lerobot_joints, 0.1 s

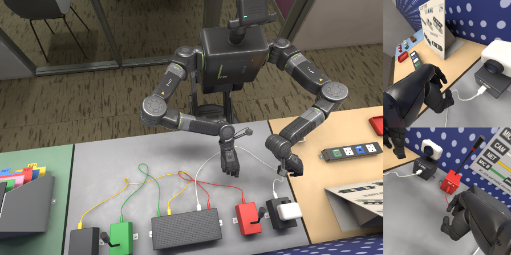R joints 104 33 -111 114 -137 63 -79, 516 -62 885, 11 16 -98, 99 0 11, 4, tips 17 33 106, 18 61 108, 6 43 74, -10 40 66, -21 39 60. L joints 104 21 -103 85 -115 101 -41, 585 156 926, 19 -4 -98, -29 -96 -1, 8, tips 18 -31 106, 18 -64 108, 6 -43 74, -10 -40 66, -22 -39 59. Torso joints 241. Base. Camera 747 -310 1851, -44 8 -90, 14 99 2
{"right_j1.pos": 104.4, "right_j2.pos": 33.0, "right_j3.pos": -111.4, "right_j4.pos": 114.3, "right_j5.pos": -136.8, "right_j6.pos": 63.0, "right_j7.pos": -78.6, "right_grip.pos": 4, "right_thumb_x.pos": 17.4, "right_thumb_y.pos": 32.9, "right_thumb_z.pos": 106.5, "right_index_x.pos": 17.9, "right_index_y.pos": 61.1, "right_index_z.pos": 108.0, "right_middle_x.pos": 6.5, "right_middle_y.pos": 43.2, "right_middle_z.pos": 74.3, "right_ring_x.pos": -9.6, "right_ring_y.pos": 40.3, "right_ring_z.pos": 66.2, "right_little_x.pos": -20.9, "right_little_y.pos": 38.7, "right_little_z.pos": 59.8, "left_j1.pos": 103.6, "left_j2.pos": 21.4, "left_j3.pos": -103.2, "left_j4.pos": 85.4, "left_j5.pos": -114.7, "left_j6.pos": 101.5, "left_j7.pos": -41.4, "left_grip.pos": 8, "left_thumb_x.pos": 17.5, "left_thumb_y.pos": -30.6, "left_thumb_z.pos": 106.5, "left_index_x.pos": 17.6, "left_index_y.pos": -63.5, "left_index_z.pos": 108.0, "left_middle_x.pos": 6.4, "left_middle_y.pos": -43.2, "left_middle_z.pos": 74.0, "left_ring_x.pos": -9.7, "left_ring_y.pos": -40.0, "left_ring_z.pos": 65.9, "left_little_x.pos": -21.7, "left_little_y.pos": -38.9, "left_little_z.pos": 59.5, "t1.pos": 240.7, "forward.pos": 0.0, "left.pos": 0.0, "turn_left.pos": 0.0}

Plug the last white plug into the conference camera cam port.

{"right_j1.pos": 104.5, "right_j2.pos": 33.0, "right_j3.pos": -111.4, "right_j4.pos": 114.3, "right_j5.pos": -136.7, "right_j6.pos": 63.1, "right_j7.pos": -78.6, "right_grip.pos": 4, "right_thumb_x.pos": 17.4, "right_thumb_y.pos": 32.5, "right_thumb_z.pos": 106.4, "right_index_x.pos": 18.3, "right_index_y.pos": 61.4, "right_index_z.pos": 108.0, "right_middle_x.pos": 6.5, "right_middle_y.pos": 43.3, "right_middle_z.pos": 74.5, "right_ring_x.pos": -9.7, "right_ring_y.pos": 40.5, "right_ring_z.pos": 65.5, "right_little_x.pos": -20.7, "right_little_y.pos": 38.6, "right_little_z.pos": 59.9, "left_j1.pos": 106.9, "left_j2.pos": 31.5, "left_j3.pos": -103.3, "left_j4.pos": 98.6, "left_j5.pos": -117.0, "left_j6.pos": 97.2, "left_j7.pos": -47.4, "left_grip.pos": 8, "left_thumb_x.pos": 17.6, "left_thumb_y.pos": -30.5, "left_thumb_z.pos": 106.5, "left_index_x.pos": 17.5, "left_index_y.pos": -62.7, "left_index_z.pos": 108.2, "left_middle_x.pos": 6.3, "left_middle_y.pos": -43.0, "left_middle_z.pos": 74.0, "left_ring_x.pos": -9.7, "left_ring_y.pos": -39.9, "left_ring_z.pos": 65.8, "left_little_x.pos": -21.5, "left_little_y.pos": -38.8, "left_little_z.pos": 59.4, "t1.pos": 240.4, "forward.pos": 0.0, "left.pos": 0.0, "turn_left.pos": 0.0}
